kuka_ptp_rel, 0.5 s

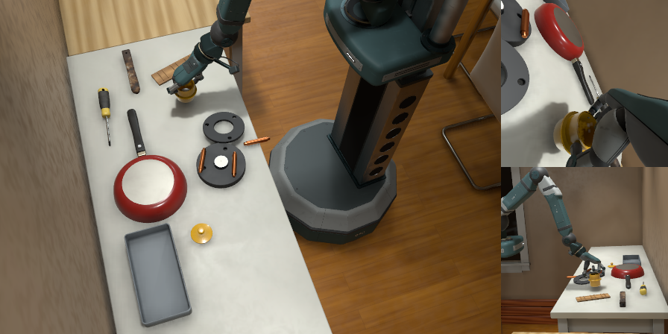R joints 11 44 120 -25 -27, 571 -98 65, 6 -29 -95, 98 19 1, 32, tips 16 15 110, 16 79 111, 7 45 63. Torso joints 755. Base. Camera 793 875 1293, -21 -46 -87, -92 39 2

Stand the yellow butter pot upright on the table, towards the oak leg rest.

PTP_REL {A1 0.46, A2 1.13, A3 -2.46, A4 4.08, A5 4.02}
GRIP(16.8)
